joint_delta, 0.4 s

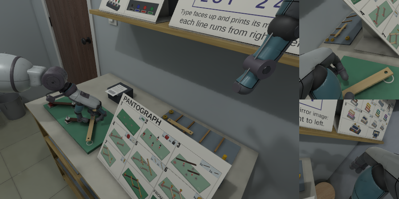R joints 149 38 -81 117 -92 115 -78, 590 -99 522, 0 -1 -100, 87 -50 0, 119, tips 21 -14 152, 30 130 154, 6 130 155. L joints 128 110 -118 128 82 -42 -6, 452 479 56, -2 -4 -100, -91 41 0, 18, tips 24 -32 133, 26 -85 135, 9 -54 93. Torso joints 434. Base. Camera 334 -136 609, 48 66 -58, 83 -56 6

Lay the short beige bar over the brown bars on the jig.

R498500499500498498499500t500500500m500500500 L529419506496414474685499t500500500i500500500m500500500 T501 B500500500
